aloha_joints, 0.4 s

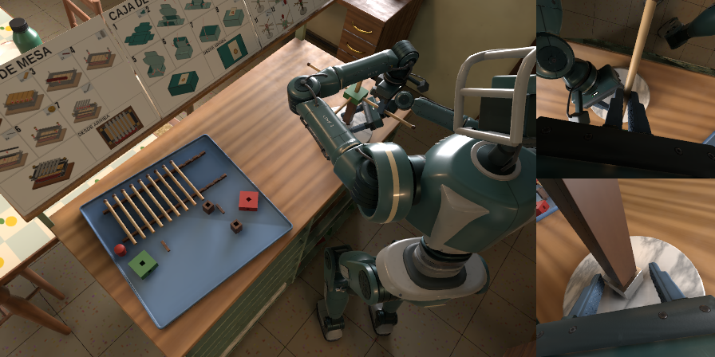R joints 50 12 -67 70 96 -46 -59, 496 118 860, 3 85 -52, 100 -4 0, 67. L joints 86 24 -79 102 -91 99 -60, 421 50 1015, -1 -1 -100, -68 74 0, 9. Torso joints 411. Base. Camera -382 544 1916, 53 -10 -84, -11 -99 4
[1.508, 0.423, -1.387, 1.773, -1.582, 1.727, -1.055, 0.08, 0.871, 0.217, -1.162, 1.218, 1.678, -0.799, -1.024, 0.60, 0.411, 0.000, 0.000, 0.000]

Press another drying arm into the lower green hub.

[1.512, 0.414, -1.393, 1.779, -1.595, 1.733, -1.036, 0.00, 0.866, 0.204, -1.192, 1.180, 1.646, -0.800, -1.025, 0.60, 0.410, 0.000, 0.000, 0.001]
